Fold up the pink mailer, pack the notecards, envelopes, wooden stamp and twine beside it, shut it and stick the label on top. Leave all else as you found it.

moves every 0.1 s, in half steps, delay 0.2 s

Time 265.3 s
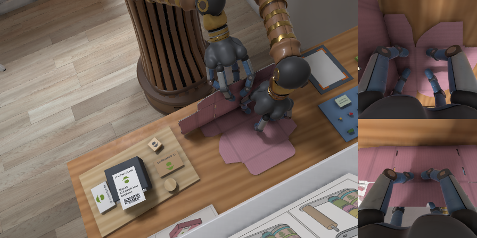C570 R536664331528573438586452483035t500473678i529499678m500527679r472500679e430624433 L564694322500600499594500465069t500545679i545500679m500456679r455500679e556612426

R471536563480500491500i498501500 Li502501501m501497501
R474544557480500489500
R478552550480500489500 L499504504
R481552543481500491500i500500501 L497478505500500500500
R485548536485500494500i502499500 L494450509
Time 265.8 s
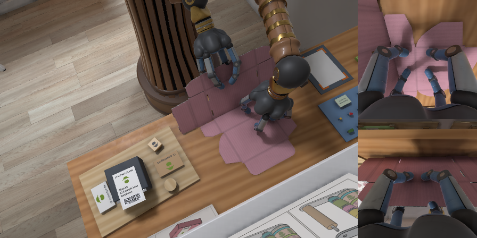C570 R529671346533560427582443491035t500472679i526502678m500527679r472500679e416621450 L564694322500600499594499465069t500545679i544500679m499456679r455500679e556612426

R487546528i502498500 L482436524500500500500i500499500m501500500
R489548522497500497500 L467442543m500501499
R492550517 L456454555i499499499
R495554511 L447470557i499500499
R497554503 L440496552
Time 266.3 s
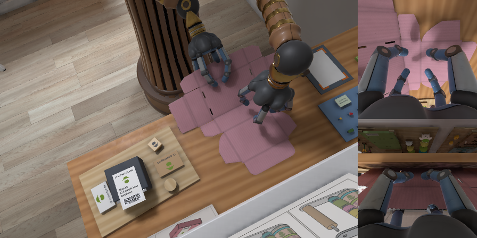C570 R525685354536550421579439497035t500472679i527500678m500527679r472500679e412619457 L561682327500600499594500465071t500545679i546500680m501454680r455500679e554615432

R499550504 L436522544
R503528521503500503500 L433540538
R504506542505500503500 L439544531
R504498552505500503500 L462526520
R506496553505500503500 L486512509
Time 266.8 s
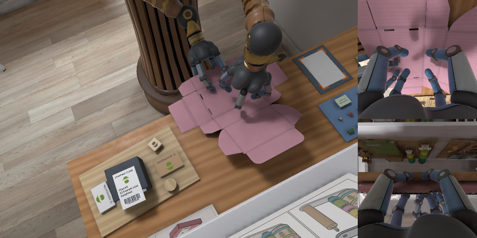C570 R525697357536550421579439497035t500472679i527500678m500527679r472500679e415620455 L545683340500600499594499465070t500545679i545500679m500455679r455500679e547620444

R506494551506500501500 L498520501
R505496548506500501500 L500538500
R503498530 L500536500
L500524502
L500510502500500500500
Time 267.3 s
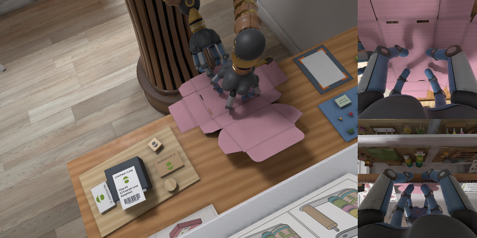C570 R526697371535555424580441494035t500472679i527500678m500527679r472500679e412618459 L540692342500600500594500465070t500545679i545500679m500455679r455500679e546621446

hold
Li500500501
Lm499500501
L499508504r500500501
hold
R496492499500498500500
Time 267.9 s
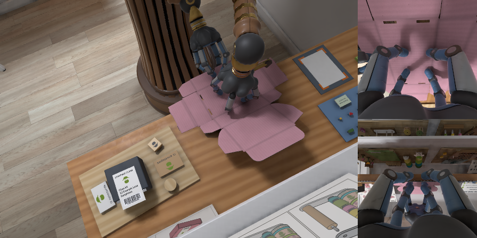C570 R527697372535556424581441493035t500472679i528500678m500527679r472500679e412618459 L540694342500600500594500465070t500544679i545500679m500455679r455500678e546621446

R493480496502496500500 Lr500499501
R493470496503496503500
R497466495503498503500
R499464494t500501499i499501500
R502464490
